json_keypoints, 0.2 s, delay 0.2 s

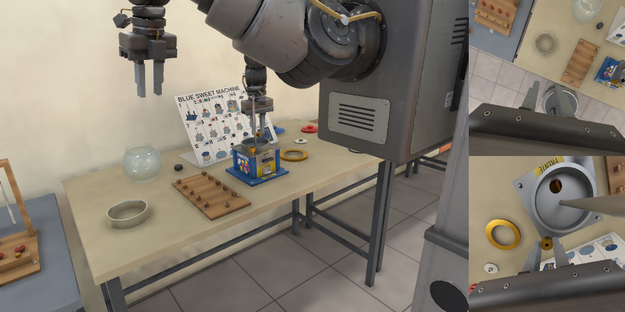R 633 -50 135, 0 0 -100, 20 98 0, 23. L 424 401 382, 19 9 -98, 18 -98 -5, 30. Base. Camera -278 620 497, 79 -48 -37, -54 -84 -7
{"right": {"points": [633.0, -50.2, 255.4, 628.7, -71.2, 135.4, 637.2, -28.7, 135.5]}, "left": {"points": [400.2, 390.4, 499.5, 428.0, 376.2, 381.0, 419.0, 425.1, 383.4]}, "base": [0.0, 0.0, 0.000]}

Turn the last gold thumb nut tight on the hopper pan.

{"right": {"points": [633.2, -50.0, 256.2, 627.6, -78.4, 136.2, 638.6, -21.1, 136.3]}, "left": {"points": [400.2, 389.7, 499.6, 428.0, 375.5, 381.1, 419.0, 424.4, 383.6]}}
